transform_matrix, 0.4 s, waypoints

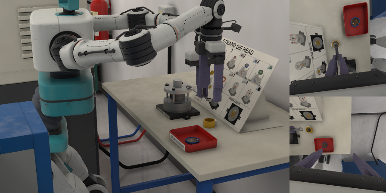R 480 -345 225, 0 0 -100, 0 -100 0, 128. L 548 -64 118, 0 -1 -100, -98 -18 0, 12. Base. Camera 0 -1728 706, 18 93 -32, 98 -20 -2
right matrix: 1.000 0.000 0.000 0.480 0.000 -1.000 0.001 -0.345 0.000 -0.001 -1.000 0.225; gripper: 0.128
left matrix: 0.180 -0.984 0.004 0.548 -0.984 -0.180 -0.009 -0.064 0.009 -0.002 -1.000 0.118; gripper: 0.012
base: 0.000 0.000 0.000

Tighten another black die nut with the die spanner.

right matrix: 1.000 -0.001 0.000 0.480 -0.001 -1.000 0.000 -0.345 0.000 0.000 -1.000 0.225
left matrix: 0.174 -0.985 0.000 0.548 -0.985 -0.174 -0.002 -0.063 0.002 0.000 -1.000 0.118; gripper: 0.000
